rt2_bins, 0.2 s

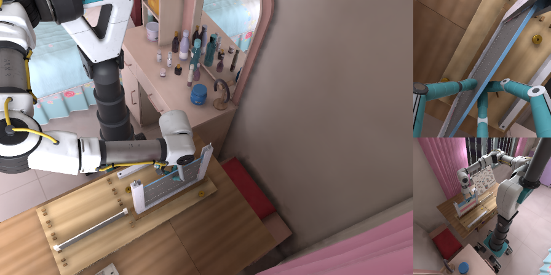R 458 26 199, 0 2 -100, -100 0 0, 6, tips 0 -14 199, 5 4 198, -6 4 198. Base. Camera 804 -234 1109, -38 41 -83, 56 82 15

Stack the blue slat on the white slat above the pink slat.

0 128 128 128 128 128 128 238 128 124 129 131 130 129 125 130 129 128 128 128
